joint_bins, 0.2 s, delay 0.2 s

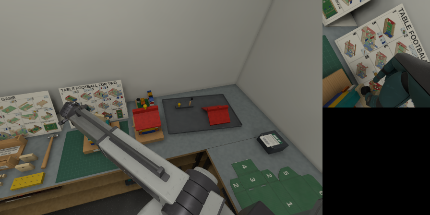R joints -17 84 197 -30 -57 27, 798 153 167, -4 -26 -96, 100 -9 -1, 10, tips 16 27 122, 16 68 123, 7 36 87, -9 31 79, -18 32 70. Torso joints 713. Base. Head -36 46. Camera 19 125 912, 56 -40 -72, -58 -81 0

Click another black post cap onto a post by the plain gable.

128 126 128 127 130 130 10 128 132 128 128 125 128 128 128 128 128 128 128 128 128 128 128 128 128 128 128 128
